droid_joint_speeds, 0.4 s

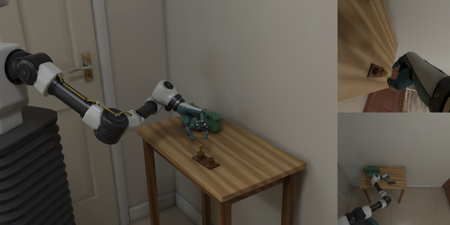R joints -1 57 93 1 -97 39, 306 -668 88, -58 -41 -71, 58 -82 0, 19, tips 15 23 124, 15 71 125, 7 43 74, -10 40 66, -22 39 59. Torso joints 314. Base. Camera -1026 -1244 810, 81 43 -39, 44 -90 -6

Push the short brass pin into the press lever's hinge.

[-0.09, -0.05, -0.11, -0.04, 0.16, 0.07, 0.80, 0.000, 0.000, 0.000, 0.000, 0.000, 0.000, 0.000, 0.000, 0.000, 0.000, 0.000, 0.000, 0.000, 0.000, 0.000, 0.000, 0.000, 0.000, 0.000]
